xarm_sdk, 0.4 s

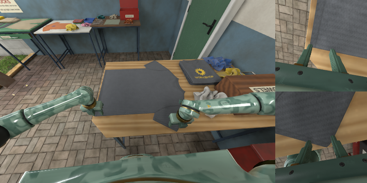R 294 -251 833, 0 0 -100, -4 -100 0, 50. L 410 234 829, -1 1 -100, -3 -100 -1, 45. Base. Head -5 52. Camera 129 -7 1402, 61 -5 -79, -9 -100 0
right.set_servo_cartesian([293.6, -250.6, 833.4, -180.0, 0.0, -2.1])
right.set_gripper_position(386)
left.set_servo_cartesian([410.5, 234.0, 828.9, -179.6, 0.6, -1.5])
left.set_gripper_position(348)
base.move(0.0, 0.0, 0.0)
head.move(-5.1, 52.1)

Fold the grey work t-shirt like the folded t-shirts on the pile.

right.set_servo_cartesian([294.0, -250.1, 829.1, -180.0, 0.0, -2.1])
left.set_servo_cartesian([411.3, 232.2, 825.1, -179.6, 0.6, -1.5])
base.move(0.0, -0.1, 0.0)
